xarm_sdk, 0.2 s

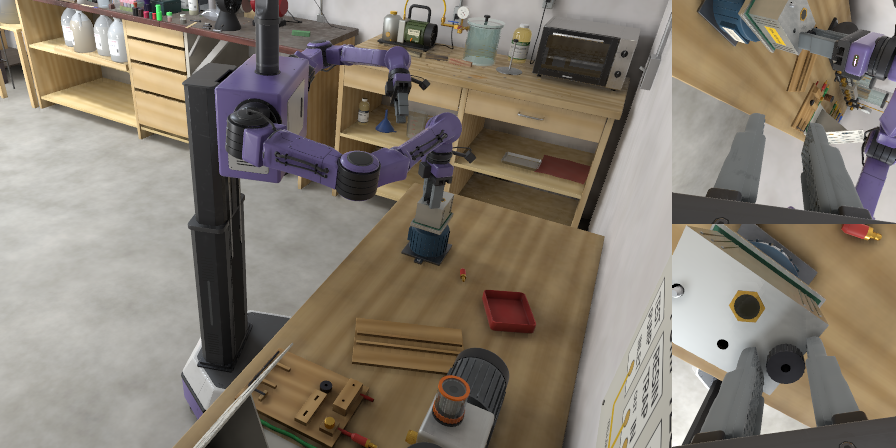R 530 -52 192, 0 -1 -100, 46 -89 1, 34. L 415 200 331, 19 -80 -57, 15 -55 82, 30. Base. Camera 451 -1417 934, -11 84 -53, 98 17 6
right.set_servo_cartesian([529.6, -52.1, 192.5, 179.5, 0.0, 27.7])
right.set_gripper_position(308)
left.set_servo_cartesian([415.0, 200.5, 330.8, 125.0, 0.7, 14.0])
left.set_gripper_position(273)
base.move(0.0, 0.0, 0.0)

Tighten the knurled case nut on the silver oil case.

right.set_servo_cartesian([529.8, -51.8, 193.0, 179.5, 0.0, 63.0])
